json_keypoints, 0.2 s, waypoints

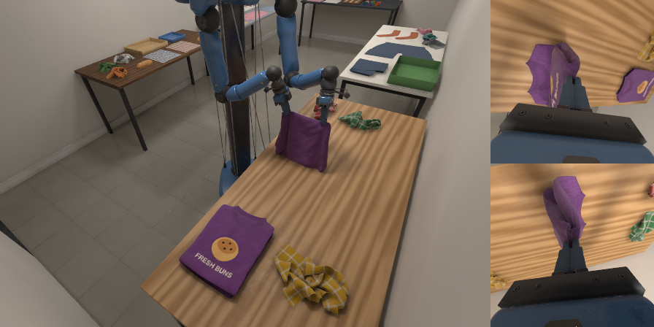R 371 53 1086, 19 30 -94, -51 84 17, 5. L 536 153 1087, 25 -19 -95, 46 -84 29, 4. Base. Camera 1278 -677 1798, -65 33 -68, 49 87 -4
{"right": {"points": [348.6, 17.0, 1198.7, 377.1, 42.8, 1084.3, 364.5, 63.6, 1088.5]}, "left": {"points": [505.5, 176.3, 1200.6, 541.3, 143.4, 1090.2, 530.3, 163.5, 1083.2]}, "base": [0.0, 0.0, 0.000]}

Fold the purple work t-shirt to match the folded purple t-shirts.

{"right": {"points": [343.5, 26.3, 1199.3, 370.6, 53.8, 1085.2, 360.0, 70.4, 1088.5]}, "left": {"points": [499.5, 183.9, 1200.8, 534.6, 153.5, 1089.6, 525.1, 170.1, 1083.9]}, "base": [6.3, -8.0, 0.000]}
